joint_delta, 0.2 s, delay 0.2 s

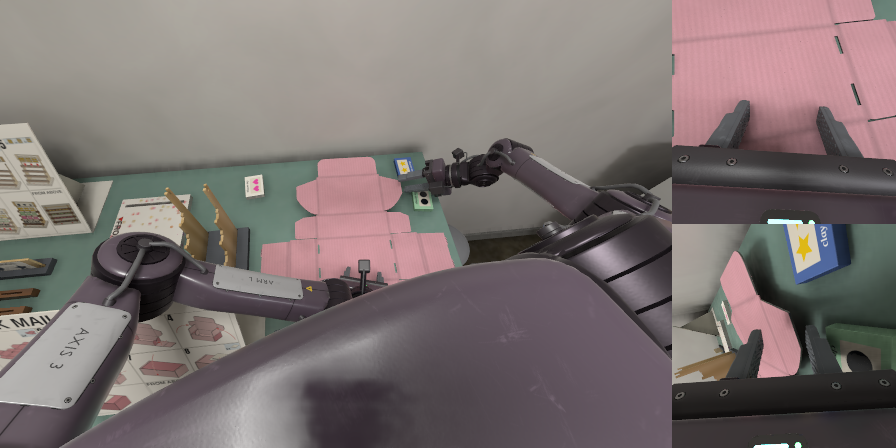R joints 5 60 -19 59 -51 37 102, 482 -442 865, 55 64 -53, -32 -43 -85, 44. L joints 63 -12 -128 92 -21 -66 130, 293 -197 838, 57 -42 -71, -59 -81 0, 70. Torso joints 821. Base. Head -26 60. Camera 112 -30 1515, 45 -22 -87, -43 -90 0

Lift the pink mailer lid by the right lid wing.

R565493451509472430519500 L492498496483499517499501 T499 B500500500
